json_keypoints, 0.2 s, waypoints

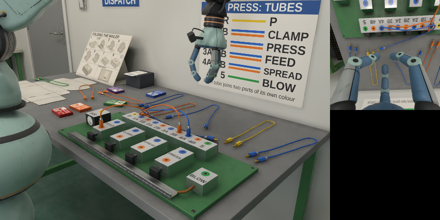R 409 -403 201, -15 4 -99, 69 72 -8, 27, tips 0 -21 147, 19 11 147, -19 11 147. Base. Camera -382 -778 406, 78 52 -34, 55 -83 0
{"arm": {"points": [427.7, -407.7, 319.2, 393.3, -419.6, 202.5, 425.6, -385.8, 198.9], "thumb": [0.0, -21.0, 146.8], "index": [18.7, 10.9, 146.8], "middle": [-18.9, 11.0, 146.8]}, "base": [0.0, 0.0, 0.000]}

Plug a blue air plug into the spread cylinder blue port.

{"arm": {"points": [432.8, -386.9, 305.5, 403.1, -414.5, 190.2, 431.1, -377.8, 183.6], "thumb": [0.0, -20.3, 146.8], "index": [18.7, 11.0, 146.7], "middle": [-18.9, 11.1, 146.8]}, "base": [-0.1, -0.1, 0.000]}
